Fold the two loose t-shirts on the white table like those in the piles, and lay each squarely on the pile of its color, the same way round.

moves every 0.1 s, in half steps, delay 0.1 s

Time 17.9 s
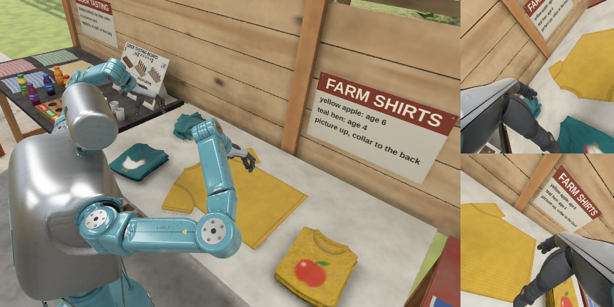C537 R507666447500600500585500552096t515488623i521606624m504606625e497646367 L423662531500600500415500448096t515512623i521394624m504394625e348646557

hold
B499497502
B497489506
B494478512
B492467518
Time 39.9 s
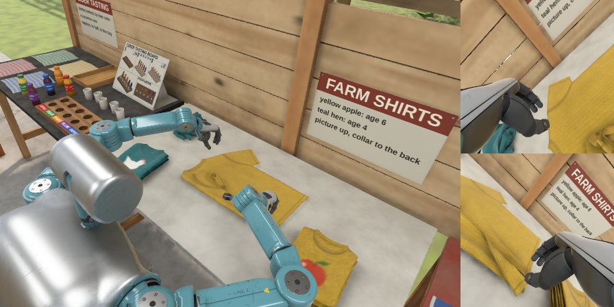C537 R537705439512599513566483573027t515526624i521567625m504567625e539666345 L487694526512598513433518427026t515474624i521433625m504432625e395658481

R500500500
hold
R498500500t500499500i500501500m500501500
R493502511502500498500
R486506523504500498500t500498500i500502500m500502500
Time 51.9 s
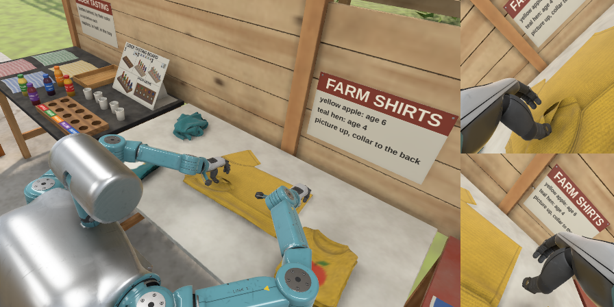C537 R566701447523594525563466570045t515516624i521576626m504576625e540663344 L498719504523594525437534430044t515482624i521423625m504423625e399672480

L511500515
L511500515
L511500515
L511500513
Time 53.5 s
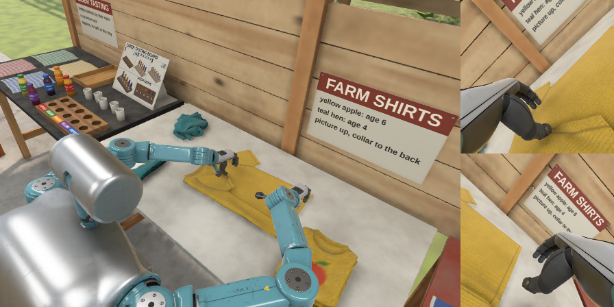C537 R566701447523594525563466570045t515516624i521576626m504576625e540663344 L508719517523594525437534430044t515483624i521423625m504423625e409672475

L507484520
L505474522e512480497
L504464524
L504456526
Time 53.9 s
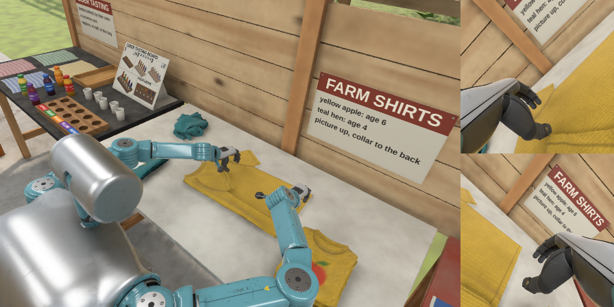C537 R566701447523594525563466570045t515516624i521576626m504576625e540663344 L509716521523594525437534430044t515483624i521423625m504423625e412670474

L504452524
L501452522
L499456520
L499464518
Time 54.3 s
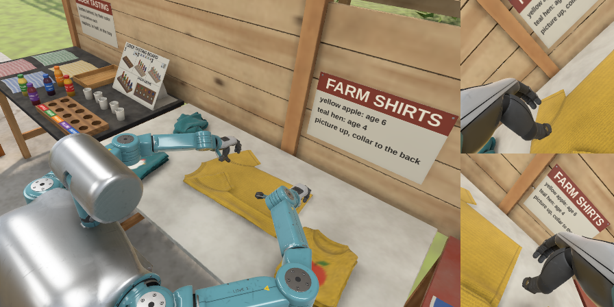C537 R566701447523594525563466570045t515516624i521576626m504576625e540663344 L510708525523594525437534430044t515483624i521423625m504423625e414666474

L501476512
L500488506
hold
hold
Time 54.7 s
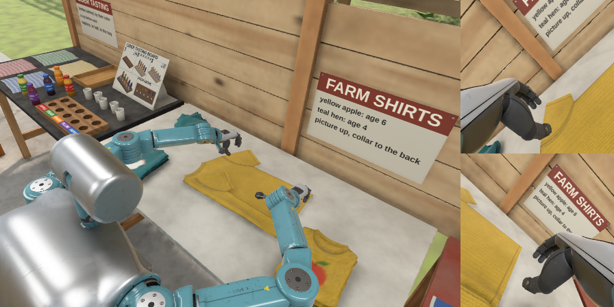C537 R566701447523594525563466570045t515516624i521576626m504576625e540663344 L510701529523594525437534430044t515483624i521423625m504423625e415663473

hold
L500500500 B504500499
B515498497
L502502502 B530495494
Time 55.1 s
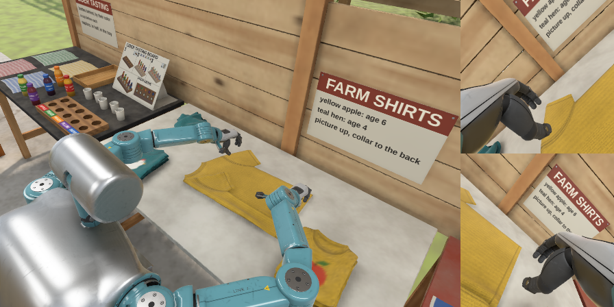C537 R566700447523594525563466570045t515516624i521576626m504576625e540663345 L510701529523594525437534430044t515483624i521423625m504423625e415663474

R504506504500500500500 B543492491
B551491490
B554491489
B552491489
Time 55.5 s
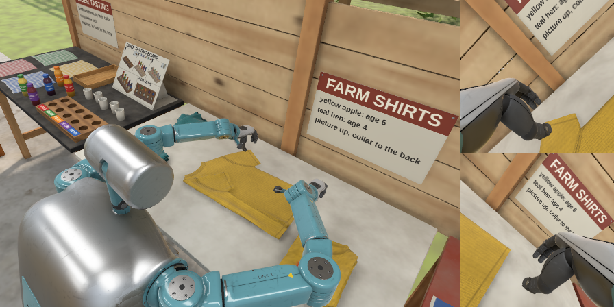C537 R585701455524594525565466568045t515516624i521576626m504576625e553663352 L531701538524594525435534432044t515483624i521423625m504423625e432663484

B544492491
B532494494
B517497497
hold
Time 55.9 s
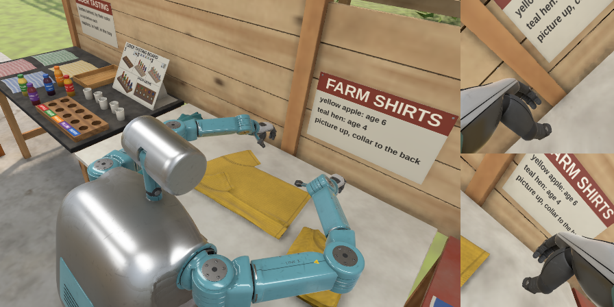C537 R602701462524594524566466567045t515516624i521576626m504576625e569663360 L550701546524594524434534433044t515483624i521423625m504423625e452663495

hold
hold
hold
hold
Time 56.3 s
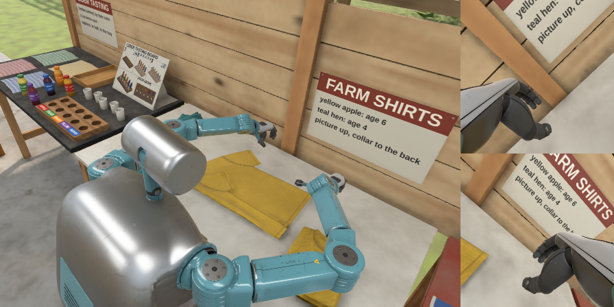C537 R602701462524594524566466566045t515516624i521576626m504576625e570663360 L550701546524594524434534434044t515483624i521423625m504423625e452663496

hold
hold
R495506508496498504500t500503500i500498500m500499500 L494506502496500504500t501498500i500502500m500501500
R487514519492496507500t501508499i500495499m500497499 L486514505492498507500t501493499i500505499m500503499
R482520527491496509500t500503500i500498500m500499500 L478522505491498509500t501498500i500502500m500501500
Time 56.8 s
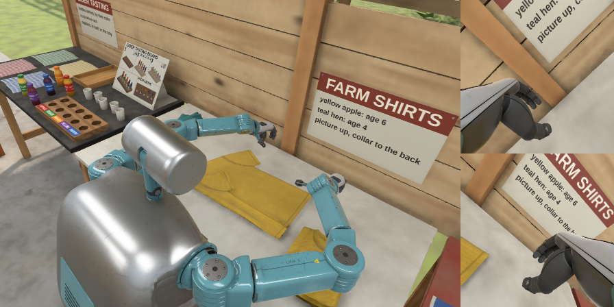C537 R601701462523594523566467567045t515517624i521576626m504576625e570663361 L550701546523594523433533433044t515482624i521423625m504423625e453663496

R478526534491496509500t501509499i500494499m500496499 L474526508491498509500t501491499i500506499m500504499
R474528538491494509500t500499500i500500501m500499500 L470528508493498509500t500501501i500501500m500502500
R473530540490494507500t500504500i500497500m500499500 L468530508493498509500t500497500i500502500
R471532542492496507500t500511498i499493499m500496500 L466532508491498509500t500489498i500508499m500504499
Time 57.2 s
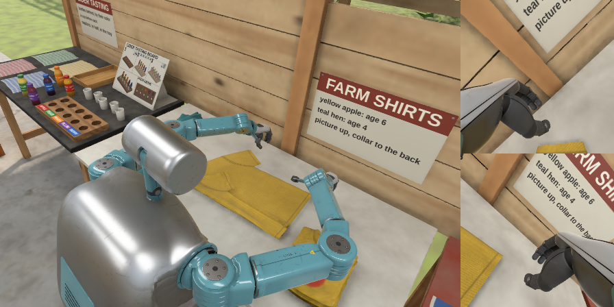C537 R597706469516597517566476572033t516524624i521571625m504573625e568664370 L544706547517597517433525430033t516476624i521429625m504427625e451665497

R469534542493496509500t500498501i500499500m500500501 L466532508491498509500t499500500i500502500m500503500
R471532542491496509500t500503500i500497500m500498500 L466532508491498509500t500496500i500502500
R473530540490494507500t500496501i500502500m500498500e475502552 L468530508491498509500t500505501i500498501m500500501
R474526536492494507500t500501500i500499500m500499500 L472528508491498509500t500500501i500500501
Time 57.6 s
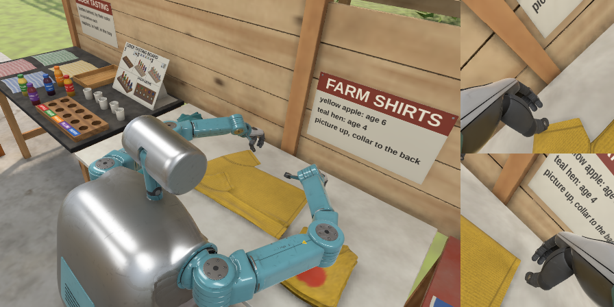C537 R590713477510599511564485575029t515526624i521568625m504572625e564666380 L537713549511599511432516428027t515473623i521432625m504430625e447667499

R478522532493496509500t500499500m500498500 L476524508493498509500t501493499i500505499m500503500
R484518525491496509500t500502500m501500500 L482518505493498509500t500501500i500501500m500501500
R489514519490496507500t500508498i500495499m500497499 L486514505493498509500t500494499i500505499m500503499
R495508510494496504500t500501500i500499500m500499500 L494508500494500506500t499504501i500498501m500501500
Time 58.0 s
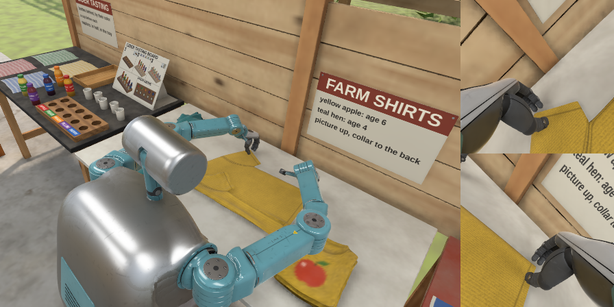C537 R585718484504600505562494578027t515527624i521567625m504569625e558667390 L532718550505600505433507426021t516470623i521435625m504431625e447668499

Rt500505499i500496499m500497500 L498502500
Rt500495502i500503501m500499501
Rt500496501
hold
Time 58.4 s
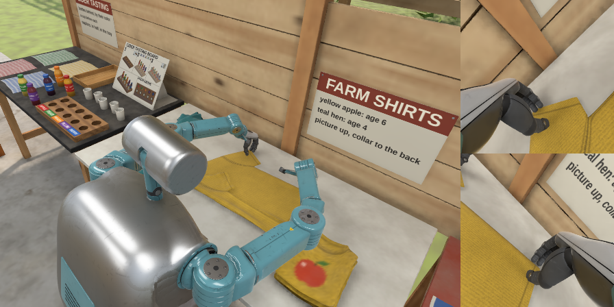C537 R584719485502600502561497579020t515531624i521564625m504567625e556667393 L531719550502600503433503426025t515473624i521433626m504432625e448668498

R500508500i500501500 L500506500
R500514500 L500514500
R500518500 L500520500
R500518500 L502518500
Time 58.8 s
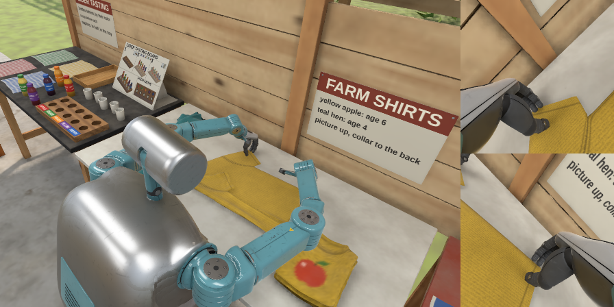C537 R584721485502600502561497579026t515527624i521567625m504567626e556668393 L530721550502600503433503426026t515473624i521433626m504432625e448669498

R500514500 L502514500
R500510500 L500510500
hold
Rt500499500 Lt501501500
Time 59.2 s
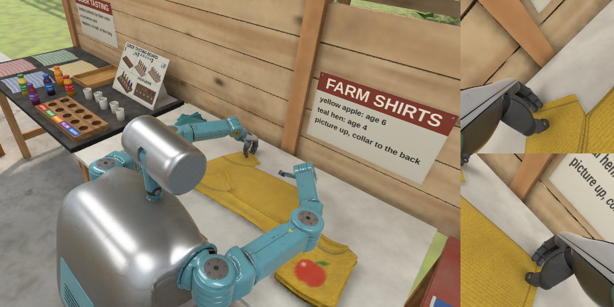C537 R584723485502600503561497579026t515527624i521567625m504567626e556669393 L531723550502600503433504426025t514473624i521433626m504432625e449670497

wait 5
Rt501498501 Lt502502500i500500499
hold
Lt502502501
Lt501501501
Lt501494499i500504499m500502499
Rt501501501i500498500m500498500 Lt502486496i500509498m500505498
Rt501507499i500495499m500497499 Lt503476492i499515496m500508498
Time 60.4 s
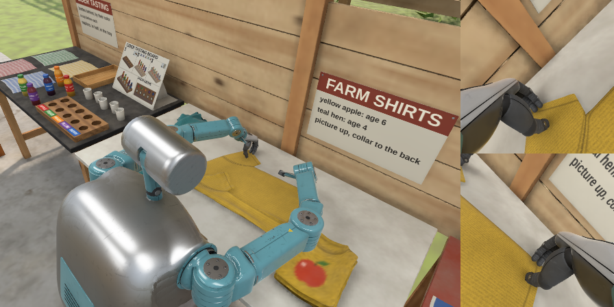C537 R584723485502600502561497579026t515527624i521567625m504567626e556669393 L531723550502600503433504426025t515473624i521434624m504433625e449670497

R500510498t502517495i500489497m500494498 L498508500t503474490i499516495m500509498
R498510496t503527490i499483494m500490496 L498506498i500512496m500508498
R498506494t503526489i499484494m500490496 L496506496t502484493i500512495m500506498
R498504494t502518492i499488496 L496506496t502484493i500514495m500504499
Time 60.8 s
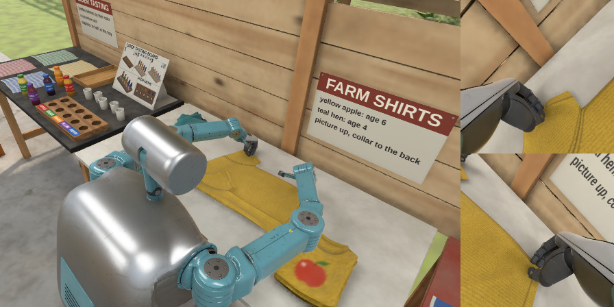C537 R584723485502600502561497579009t516537622i521559623m504562624e556670393 L530724550502600503433504426000t517457620i520443622m504441622e448671498

R498504496t502517492i500487495m500495499 L496508496t502483493i499515495m500504500
R498506496t502518492i500486495 L496508496t502483492i499516494
R498508496t502519491i499485494m501494499 L494510494t502482492i498517494m500504500
R498508496t502519491i498484494 Li498518493m500504498
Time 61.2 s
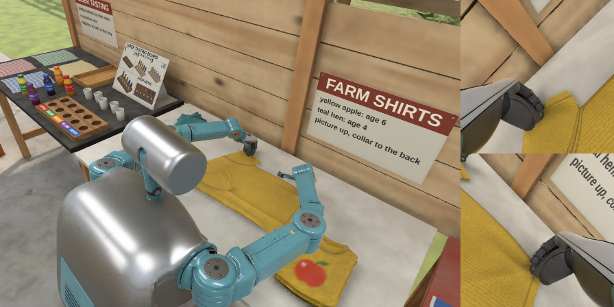C537 R583724484502600503561497579000t516544620i522557623m504556622e557670391 L530724549503600503433504426000t516454620i522443624m504447622e446671499

R498510496t502520491m501494498 L496510496t504483492m500504499
R500510496i500483493 L496512498t505481491i500519492m500504499
Rt503521490i500482493m500493498
Li499520492m501504499
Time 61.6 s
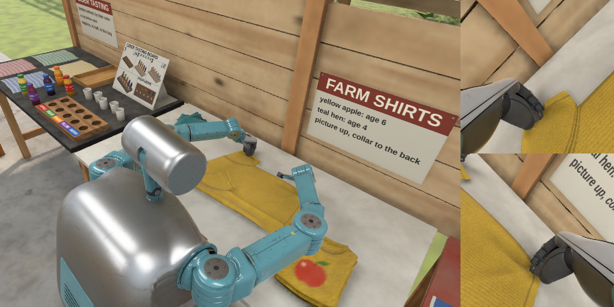C537 R583724484502600503561496579000t516544621i520557624m505555623e558670390 L529723548503600503433504426000t513453620i519443624m504449622e445671499

Rt503522489i498481492m500492497 L498510500t504482491i495516493m501505498
hold
Ri500481492 Lt507482491i499515493m501508497
Rm501493497 Li499516492
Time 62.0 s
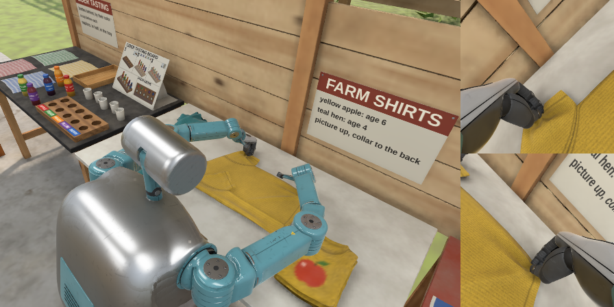C537 R583723483502600503561496579000t514544621i517556624m504553624e558670390 L529724548503600503433504426000t512450619i521449624m504447624e445671500

Rt504523489
Rt504524488m501492496 Lt507482491m500509496
Ri502481491
hold
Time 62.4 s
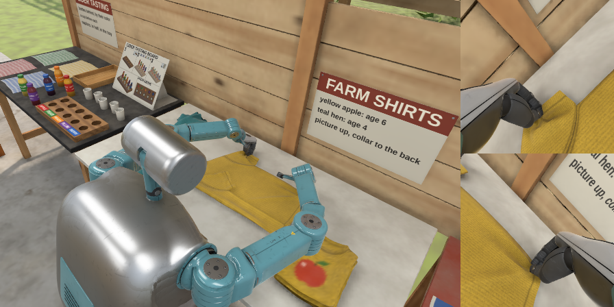C537 R583723483502600503561496579000t515544622i518556625m504553624e558670390 L529724548503600503433504426000t512450620i520452622m504447624e445671500

Lt507482490
Rt503524488
R498510500500500500500 L498508502
R498506498502500498500 L496498498502498498500
R496502496504500498500 L494486496504498496500
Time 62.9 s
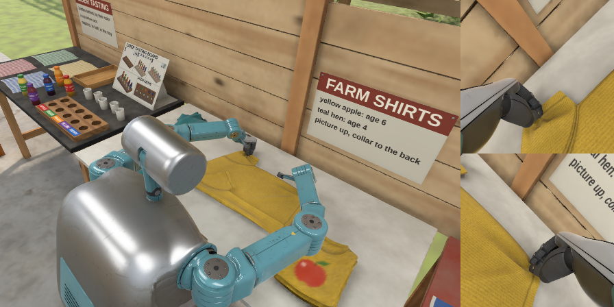C537 R583723483503600503561496579000t516544622i522555624m505554624e558670390 L529724548503600503433504426000t511450620i520452622m504447624e445671500

R494494494506500496500 L491472493506498494500
R496488494506500496500 L491460489506498494500
R496484494508500495500 L489458487506500496500
R496484494508500495500 L489460487506500496500
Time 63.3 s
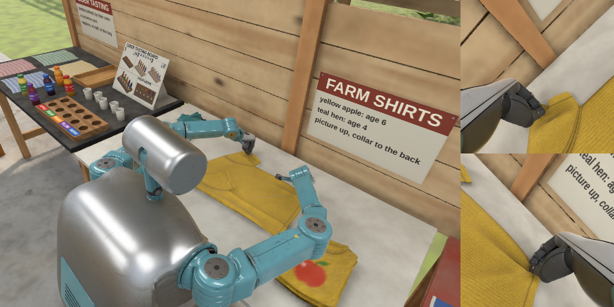C537 R582723483505600507561492579000t516544622i522555624m505554624e560670387 L528720547506600506434509426000t511449620i520452622m503446624e439669503

R493484492506500494500 L487464483506500496500
R498490494504500496500 L491478489504500496500
L496494496
L500502500500500500500
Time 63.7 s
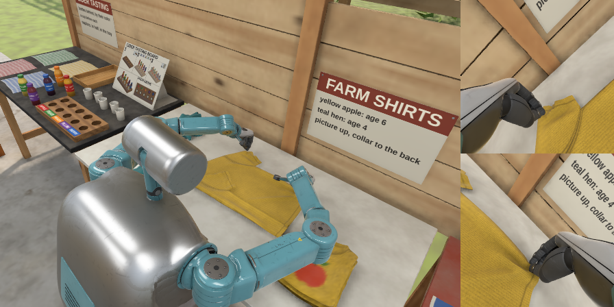C537 R581719481509599511560486578000t516544622i522555624m505554624e562669383 L526711544509599511434514426000t511449620i520452622m503446624e433666505

Lt507482491i500513494
Lt505490494i501507497m501506497
L500500500t504497498i502502500m500503499
Lt503500499i501500501m500502500
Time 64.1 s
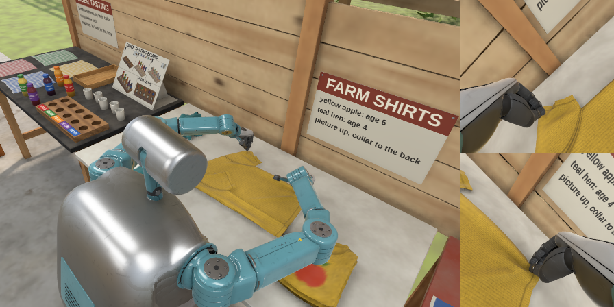C537 R581719481509599512560485578000t516544622i522555624m505554624e562669383 L525711544510599511434515426000t512449620i521452623m504446624e433667505

L502504502t501505501i501497502m500500501
L502506502498500502500t501512502i501492502m500495501
L502508504496500504500t500516503i501488502m500492501
L502510504496500502500i501491502
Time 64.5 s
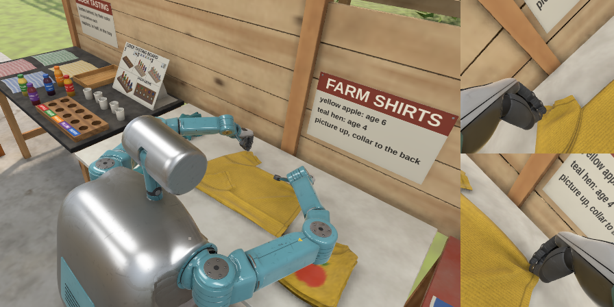C537 R581719481509599512560485578000t516544622i522555624m505554624e562669383 L526712544509599511434514426000t513454620i523449625m503446625e433667505

L502512504496500502500t500510502i500492501m500494501
L500512506t501506501i499495500m500495500
L503512508498502502500t501505501i499495500m500496500
L502514506498502502500
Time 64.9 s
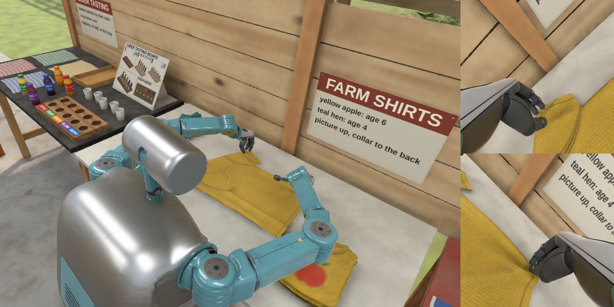C537 R581719481509599512560485578000t516544622i522555624m505554624e562669383 L526714545507599508434511426017t513469623i523437627m503437626e435667504

L502514506496500504500t501504501i499496500m501496500
L502512506i499497499
L502512506498500502500t501504501i499496499m501496500
L502512504496500502500t501502500i499498499m500498499
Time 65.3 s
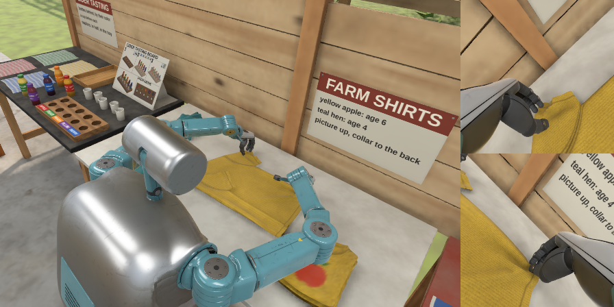C537 R581719481509599512560485578000t516544622i522555624m505554624e562669383 L526717546505600506433508426026t514473624i522433626m504433626e438668503

L502510504t501505500i499496499m500496499
L500508504498500502500t500503500i500498500m500498500
L500506504498502502500t500506500i500495500m500494500
L502504502496502502500i500496500m500496500
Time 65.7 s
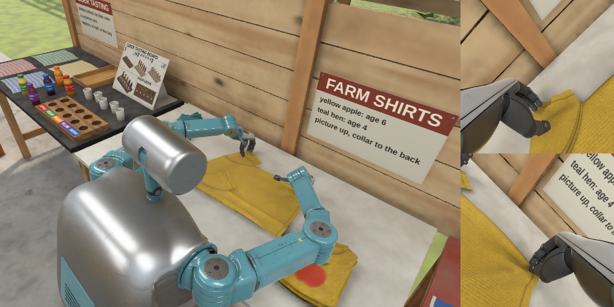C537 R581719481509599512560485578000t516544622i522555624m505554624e562669383 L527718547504600504433506426033t515477624i521429625m504429625e440669502

L502502502498500502500
L500502500
hold
hold
